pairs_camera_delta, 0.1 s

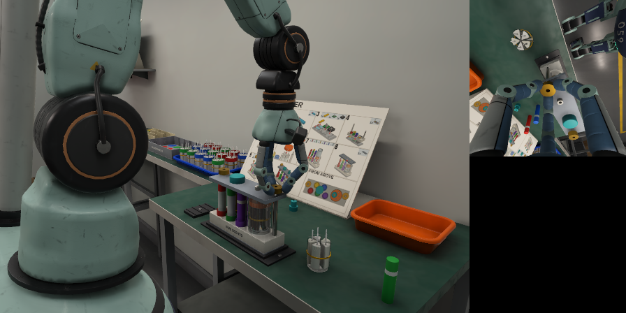R 80 56 646, 0 97 26, -97 -7 25, 20, tips 0 -18 146, 16 9 146, -15 10 146. Base. Camera 360, 0 -97 -25

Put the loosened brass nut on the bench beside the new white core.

position x=+0 y=+0 z=+0 rotation rx=+0.1 ry=-20.1 rz=-5.3 grip=-15 thumb thumb_x=+0 thumb_y=+10 thumb_z=-4 index index_x=-13 index_y=-9 index_z=-7 middle middle_x=+11 middle_y=-6 middle_z=-5
